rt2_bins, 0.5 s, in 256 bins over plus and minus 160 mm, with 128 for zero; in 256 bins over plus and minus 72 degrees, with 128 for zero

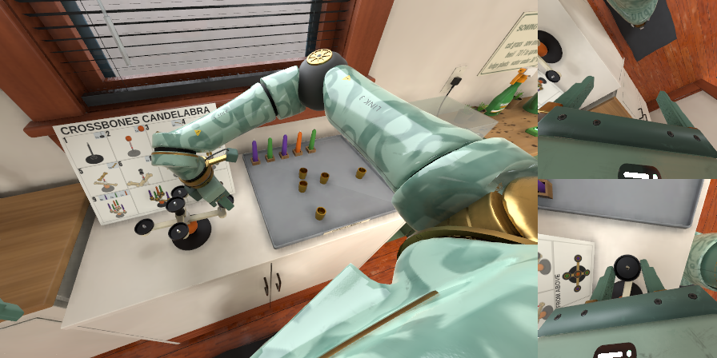R 484 -140 117, 0 -30 -95, -100 -3 1, 45. L 352 240 262, 0 0 -100, -45 89 0, 110. Base. Head -37 48. Camera 154 -47 553, 54 -40 -74, -60 -80 0

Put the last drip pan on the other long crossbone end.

0 128 138 126 128 128 128 164 128 128 128 128 128 128 0 128 128 128 128 128
